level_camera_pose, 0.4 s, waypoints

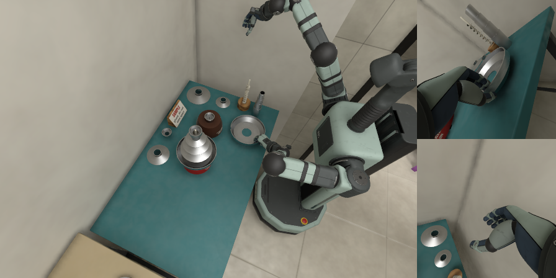R 194 634 979, -36 93 -5, -13 0 99, 52, tips 13 7 105, 18 72 106, 3 72 105, -10 72 102. L 319 1102 631, -19 93 30, 49 36 -79, 6, tips 13 -30 104, 18 -48 106, 3 -48 105, -10 -49 102. Base. Camera 1135, 2 86 51, 100 -2 0
R549659495464593495487500599052t500500500i500500500m500500500r500500500 L580775408481593530549536421006t500500500i500500500m500500500r500500500 B500500500

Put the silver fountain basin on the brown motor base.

Rm500499500 L580775408481593530549536421000t501491497i500510498m500505500r500504500
